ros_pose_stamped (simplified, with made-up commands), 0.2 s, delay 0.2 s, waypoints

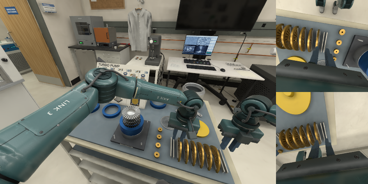R 417 -302 113, -13 2 -99, -8 -100 -1, 21. L 425 -106 108, -3 0 -100, 16 99 0, 21. Base. Head 11 34. Camera 116 17 549, 81 16 -57, 20 -98 0
right_pose: {position: {x: 0.4171, y: -0.3023, z: 0.1128}, orientation: {x: -0.997, y: 0.038, z: 0.064, w: 0.008}}
right_gripper: {position: 0.0208}
left_pose: {position: {x: 0.4255, y: -0.1059, z: 0.1080}, orientation: {x: -0.082, y: -0.996, z: 0.000, w: 0.018}}
left_gripper: {position: 0.0207}
base: {forward: 0.0000, left: 0.0000, turn_left: 0.000}
head: {pan: 0.200, tilt: 0.601}

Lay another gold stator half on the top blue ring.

right_pose: {position: {x: 0.4175, y: -0.3022, z: 0.1125}, orientation: {x: -0.997, y: 0.037, z: 0.064, w: 0.008}}
left_pose: {position: {x: 0.4281, y: -0.1286, z: 0.0935}, orientation: {x: -0.040, y: -0.999, z: -0.003, w: 0.030}}
base: {forward: 0.0000, left: -0.0002, turn_left: -0.001}
